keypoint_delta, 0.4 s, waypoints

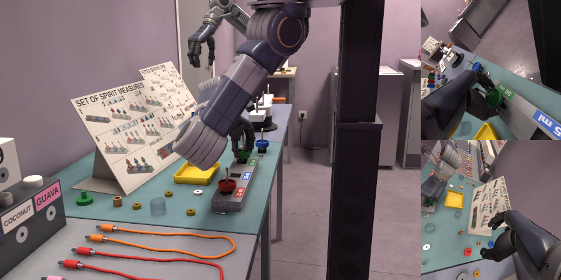R -29 133 1444, 0 100 0, -71 0 -71, 54, tips 15 12 124, 24 81 126, 6 81 126, -10 41 66, -22 39 60. L 85 383 1163, 1 100 0, -63 0 -78, 41, tips 15 -18 124, 24 -74 125, 7 -74 125, -10 -42 56, -22 -41 51. Base. Camera 447, -1 28 96, 100 4 0

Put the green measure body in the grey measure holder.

R500500500503500504497500498t500500500i500501500m500500500r500500499l500500500 L500508500508499512490499488t501483497i499510498m500508498r500500500l501500501 B500500500
